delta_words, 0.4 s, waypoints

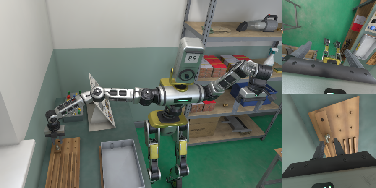R -454 1023 935, 0 100 0, 98 0 18, 32. L 540 593 795, 0 100 0, -98 0 -21, 110. Base. Camera 1109, 4 56 83, 100 -7 0

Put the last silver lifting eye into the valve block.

R left 1 away 2 tipaway 0 L left 1 up 1 away 3 tipaway 0 B498500500
